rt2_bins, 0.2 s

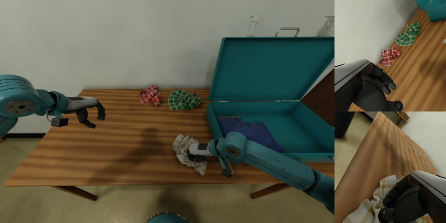R 390 -130 18, 0 0 -100, 42 91 0, 3, tips 15 35 124, 21 55 124, 4 51 125. L 447 270 232, 0 0 -100, -94 33 0, 26, tips 15 -26 124, 21 -67 125, 4 -68 125. Base. Head 0 46. Camera 157 0 582, 70 0 -72, 0 -100 0

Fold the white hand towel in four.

0 127 128 128 128 128 128 255 128 128 128 128 128 128 128 128 128 128 128 128 128 128 128 187 128 128 128 128 128 128 128 128 128 128 128 128 128 128
